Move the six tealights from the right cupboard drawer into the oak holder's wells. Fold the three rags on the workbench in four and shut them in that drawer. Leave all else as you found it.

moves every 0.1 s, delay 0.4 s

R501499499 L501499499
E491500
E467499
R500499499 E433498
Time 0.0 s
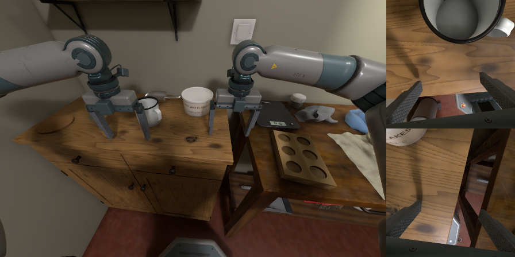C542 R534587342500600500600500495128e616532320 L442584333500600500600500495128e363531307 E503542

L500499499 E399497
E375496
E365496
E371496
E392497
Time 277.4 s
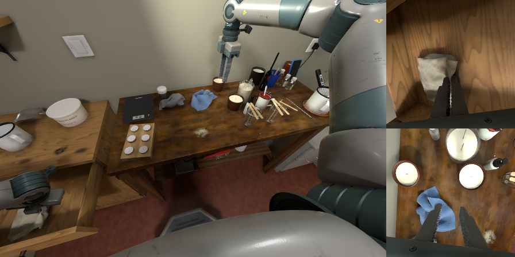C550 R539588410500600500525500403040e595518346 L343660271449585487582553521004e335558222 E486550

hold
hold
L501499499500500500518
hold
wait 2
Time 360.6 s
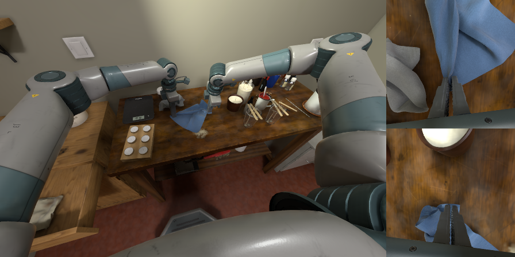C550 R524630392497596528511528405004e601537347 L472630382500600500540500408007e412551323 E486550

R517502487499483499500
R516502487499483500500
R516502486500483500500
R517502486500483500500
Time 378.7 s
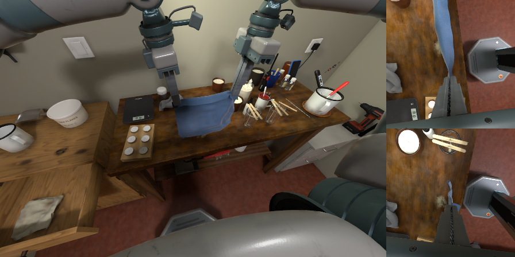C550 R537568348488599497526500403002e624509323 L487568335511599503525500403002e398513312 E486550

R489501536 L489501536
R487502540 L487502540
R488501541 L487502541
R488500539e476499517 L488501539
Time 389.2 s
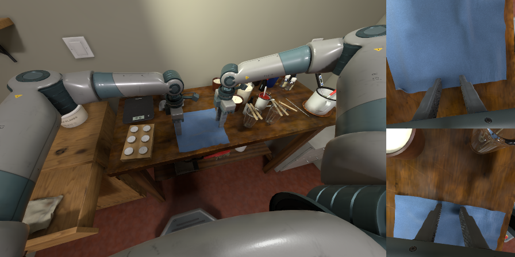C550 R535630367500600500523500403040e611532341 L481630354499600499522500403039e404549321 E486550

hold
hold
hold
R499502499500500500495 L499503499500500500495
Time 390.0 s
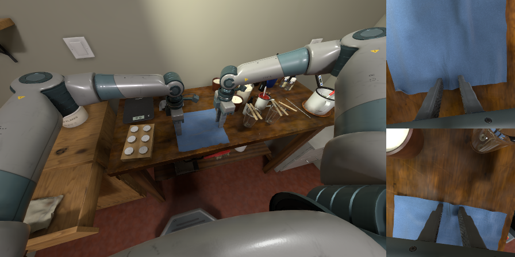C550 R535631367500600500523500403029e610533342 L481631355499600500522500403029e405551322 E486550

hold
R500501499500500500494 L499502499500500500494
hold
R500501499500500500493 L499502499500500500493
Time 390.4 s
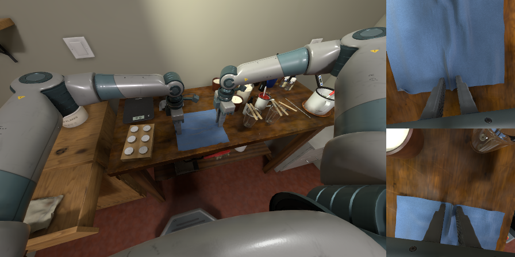C550 R535631367500600500523500403019e610533342 L481631355499600500522500403018e405551322 E486550

R499501499500500500493 L499502499500500500493
R499501499500500500495 L499502499500500500495
hold
hold
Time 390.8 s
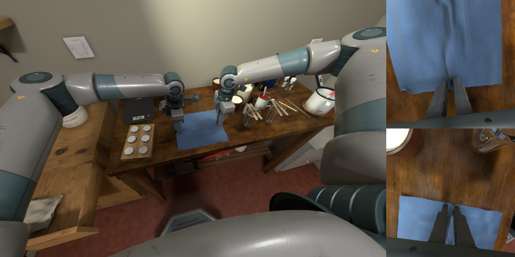C550 R535631367500600500523500403003e610533342 L481631355499600500522500403003e405551322 E486550

hold
R499492500e498494500 L499492499
R499482501e500488498 L499483500
R498473502 L499474502
R498468502 L498469502
R497466504 L497466503
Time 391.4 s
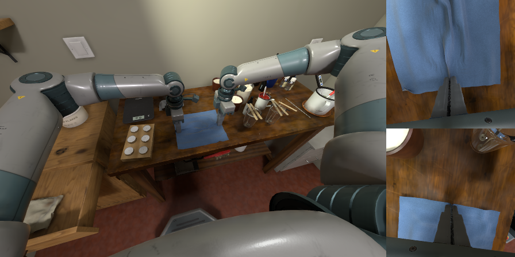C550 R535631367500600500523500403002e610533342 L481631355499600500522500403002e405551322 E486550

R497465508500499500500 L497465506500499500500
R496464511 L496464509
R495464512500498500500 L496464510500498500500e503478499
R494464514 L496464511
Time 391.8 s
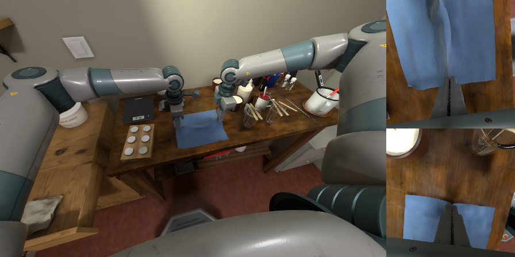C550 R535624368500600500523500403002e611529340 L481624355499600500522500403002e405547321 E486550

R494467515 L495466513
R493472519500499500500e486488504 L494472517500499500500
R493478523 L493478523
R492484528 L492484528
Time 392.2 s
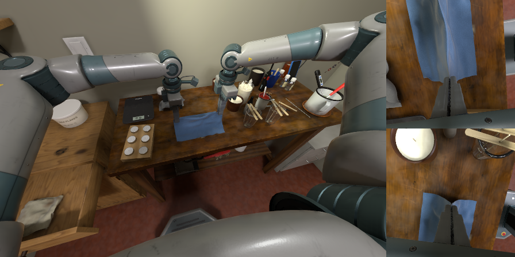C550 R534612371500600500524500403002e610524340 L480613358499600500523500403002e404540321 E486550

R492487531 L492487530
R492489532 L492489531
R493489530 L492490529
R494492520 L494493520
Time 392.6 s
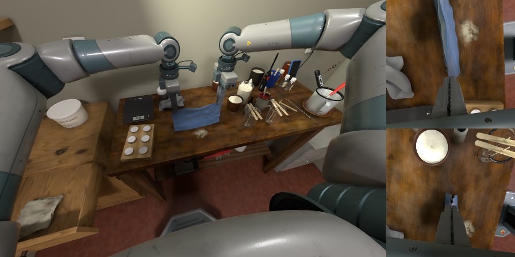C550 R532603378500600500525500403002e607520340 L479603364499600499525500403002e406534321 E486550

hold
L498498502
hold
hold
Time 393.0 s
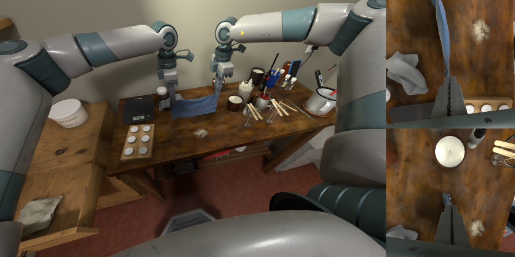C550 R529599388500600499525500403002e601519343 L476599375499600499525499403002e410534321 E486550

hold
hold
hold
hold
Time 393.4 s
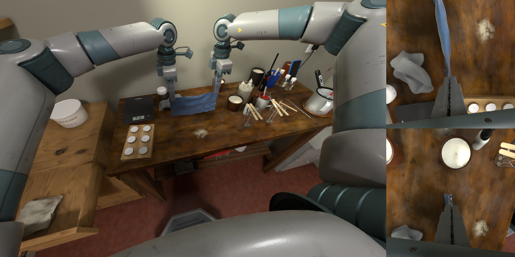C550 R529598391500600500525500403002e599519344 L475598377499600500525500403002e411533322 E486550

hold
hold
hold
hold
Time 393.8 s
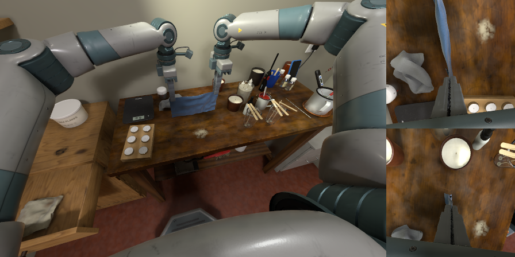C550 R529598391500600500525500403002e599519344 L475598377499600500525500403002e411534322 E486550

hold
hold
hold
hold
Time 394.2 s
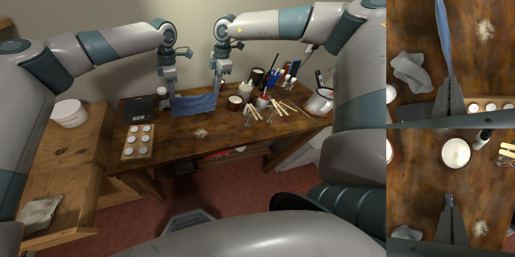C550 R529598391500600500525500403002e599519344 L475598377499600500525500403002e411534322 E486550

hold
hold
hold
R500505496 L500505496
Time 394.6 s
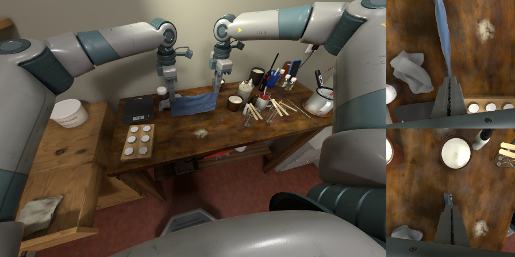C550 R529598391500600500525500403002e599519344 L475598377499600500525500403002e411534322 E486550

R501512493 L501512493e498506500
R502517490 L501518490e495508499
R503518487 L502518487
R504518483e506506499 L503518483
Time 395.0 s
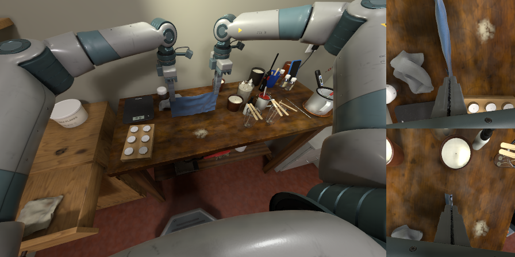C550 R529598391500600500525500403002e599519344 L475598377499600500525500403002e411534322 E486550

R505518479 L504518479
R506518475 L505518475
R506518473 L506518473
R506518473 L506518473
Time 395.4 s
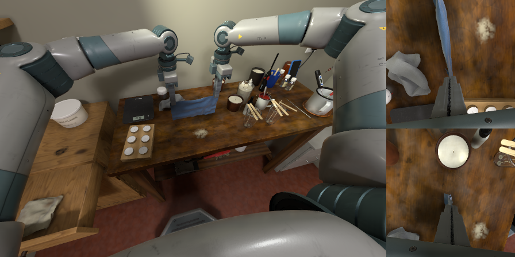C550 R530603389500600500525500403002e601521344 L476603375499600500525500403002e410535322 E486550

R505518474 L505519474
R505519475 L505519474
R505519475 L505519475
R506519475 L506519475
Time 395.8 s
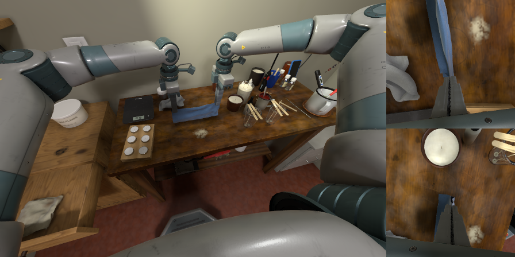C550 R532609382500600500525500403002e605523342 L478609368499600500525500403002e407538321 E486550

R506519475e506507498 L505519475
R506518476 L505519476
R505517477 L504518478e499508500
R504516480 L504516480
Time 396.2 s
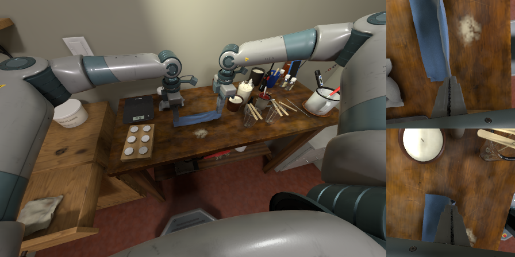C550 R534616374500600500525500403002e609526341 L480616360499600500525500403002e405542321 E486550

R503515482 L504515482
R503513485 L503513484
R503511486 L503512486
R502507490 L501507490
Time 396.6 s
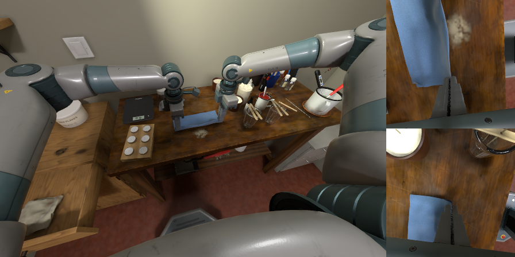C550 R536623366500600500525500403002e612528340 L482623352499600500525500403002e404546321 E486550

hold
hold
L499500499
hold
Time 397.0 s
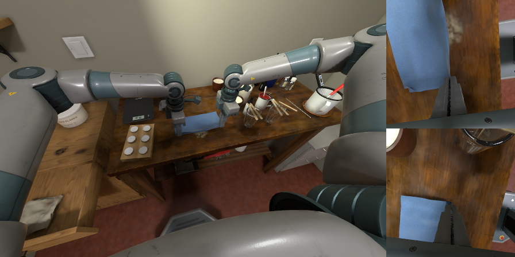C550 R537627361500600500525500403002e614531339 L483628347499600500525500403002e404548321 E486550

hold
R499499499500500500524 L500499499500500500524
hold
hold
hold
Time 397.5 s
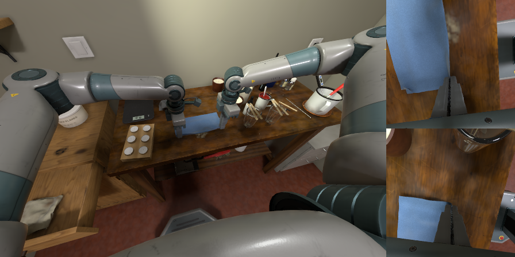C550 R537628360500600500525500403002e614531339 L483629346499600500525500403002e404548321 E486550

R500492498 L499492498
R501479498 L499479498
R501468500e502484495 L497468500
R500463505 L496463504
R498463511 L494463509
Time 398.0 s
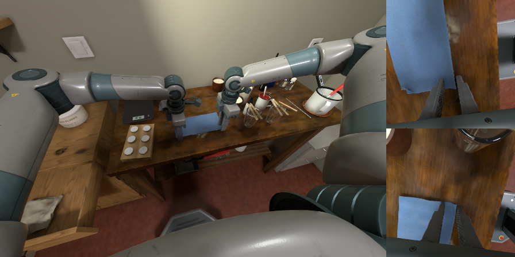C550 R537629360500600500525500403026e614531339 L483629346499600500525500403026e404548321 E486550

R497464516 L493465514
R497471514 L493472513
R498482509 L495482508
R499492502
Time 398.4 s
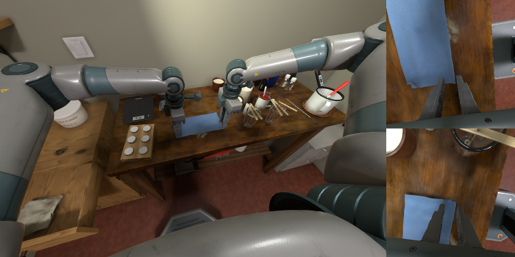C550 R538621360500600500525500403026e615527337 L483621346499600500525500403026e403544320 E486550

hold
hold
hold
R503486515 L502499501501493500503
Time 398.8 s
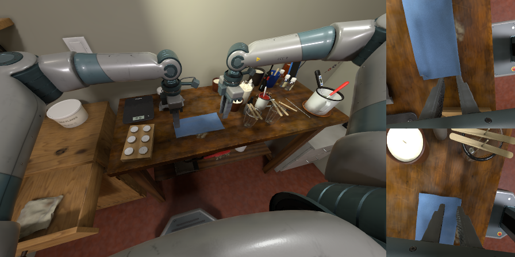C550 R537611365500600500525500403026e615523336 L481611350499600499525500403026e402538320 E486550

R507474531 L505499503501487500507
R509464543e492487501 L508498504500482500500
R508464546500500499503 L508498505500480500503
R504468546 L508498504500479500500
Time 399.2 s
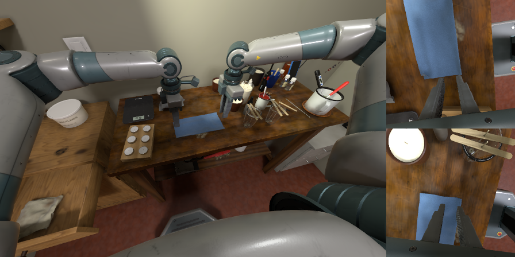C550 R537610365500600500525500403026e615523336 L481610351499600500525500403026e402538320 E486550

R499474547501500500505 L507498504501479500504e510497503
R495479547501500500500 L508499505501480499500e510497503
R493482548501500500503 L509499505500480499503
R492483548 L511501505500479499500
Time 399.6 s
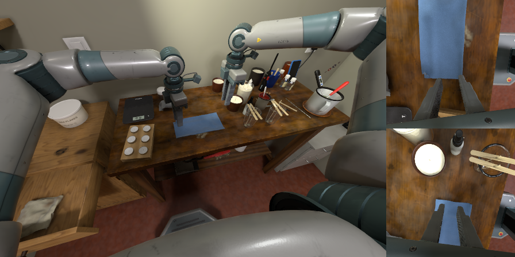C550 R540600379500600499525499403029e613520336 L483610352499600500544500410036e405538321 E486550

R491485545 L512503505500478500503
R494489531 L514505505500477500500
R497494516 L514505505500476500504
L515505505501476500500
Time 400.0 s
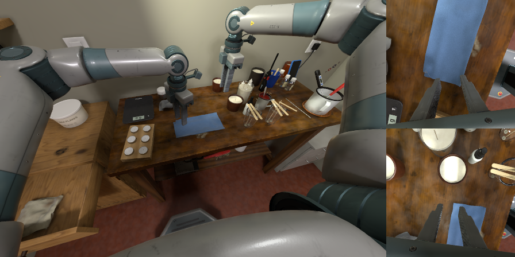C550 R539593396500600499525499403036e605518340 L486610354500600500564500424043e408536321 E486550

L515505505501476500503
L515506505501476500500
L514506505500476500503e517503504
L514506506500477500500e519501504
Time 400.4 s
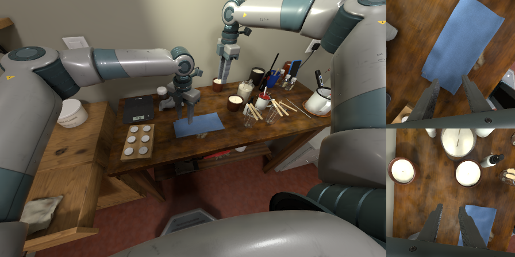C550 R537590406500600499525500403036e597518344 L491612356500600499583500444050e413537323 E486550

L515506506500477500503
L515506505501477500500
L515506505501476500504
L514506505501476500500
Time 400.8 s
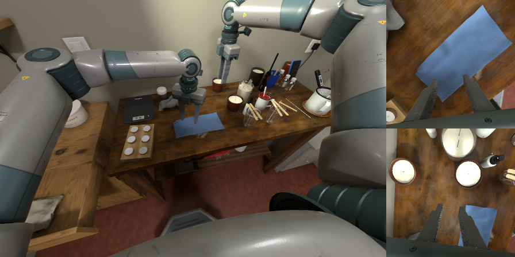C550 R537590406500600500525500403036e597518344 L496614359499600499595500469056e418538324 E486550

L514506506501476499503
L514508505500476499500
L512510504500478500500
L509515502500484500500
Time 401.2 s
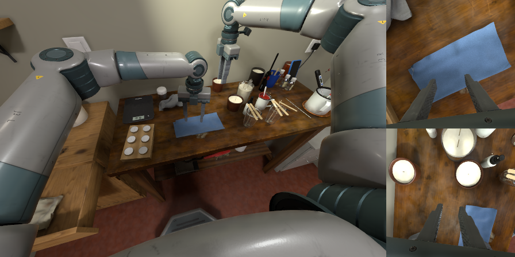C550 R537590406500600500525500403036e596518344 L502616361499600500600501496063e424539325 E486550

L506520501
L502523500
L500525499e504514501
L499522499
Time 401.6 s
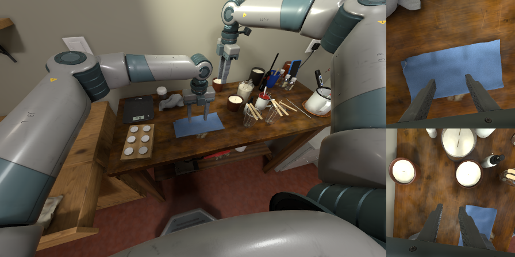C550 R537590406500600500525500403036e596518344 L506620363499600499597501524066e430541326 E486550

L500518499
L500510499
hold
hold
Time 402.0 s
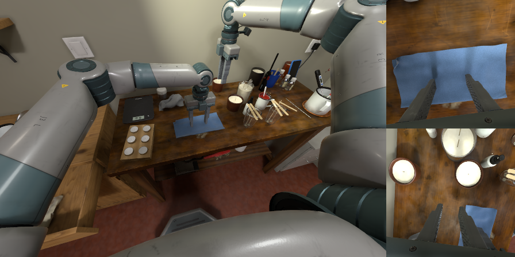C550 R537590406500600500525500403036e596518344 L507628363499600499596501528066e432545327 E486550

L499503498500500500490
L499503498500500500490
hold
hold
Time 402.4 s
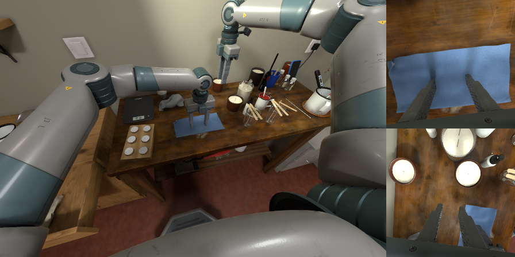C550 R537590406500600500525500403036e597518345 L507631364500600500596500528066e432547327 E486550

L499503498500500500494
hold
hold
hold
L499503498499500500491
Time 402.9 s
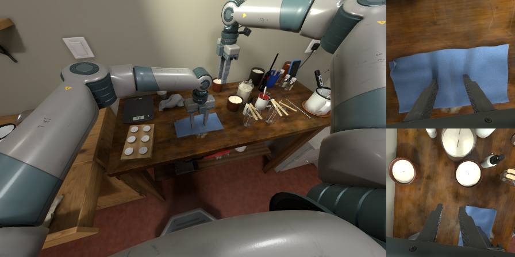C550 R537590406500600500525500403036e596518345 L507631364500600500596500528056e432547327 E486550

hold
hold
hold
L499503498500500500493
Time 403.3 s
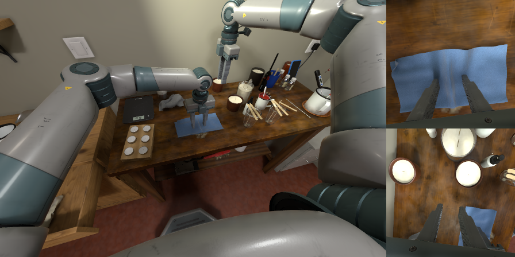C550 R537590406500600500525500403036e596518345 L507631364500600500596500528042e432547327 E486550

hold
L499502498
hold
L499502498500501500492
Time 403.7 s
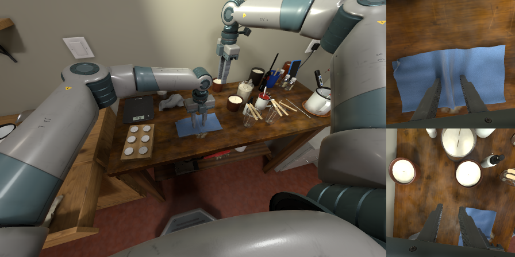C550 R537590406500600500525500403036e596518345 L508631364500600500596500528035e432547327 E486550

hold
hold
hold
L499502498500500500492
hold
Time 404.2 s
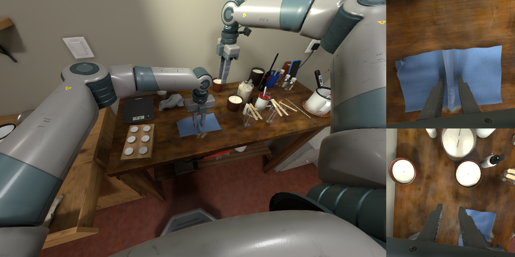C550 R537590406500600500525500403036e596518345 L508631364500600500596500528027e432547327 E486550

hold
hold
L499502498500500500493
hold
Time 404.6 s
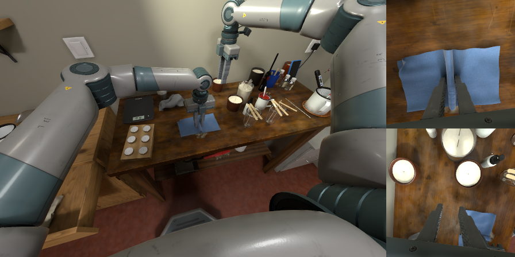C550 R537590406500600500525500403036e596518345 L508631364500600500596500528020e432547327 E486550

hold
hold
L499502498499500500493
L499502498499500500493
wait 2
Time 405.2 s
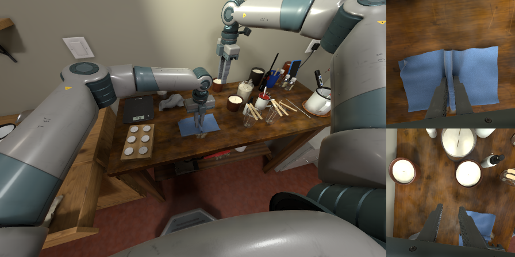C550 R537590406500600500525500403036e596518345 L508631364500600500596500528014e432547327 E486550

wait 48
L499495498
L499488498
L499481499
L499477499
L499476499
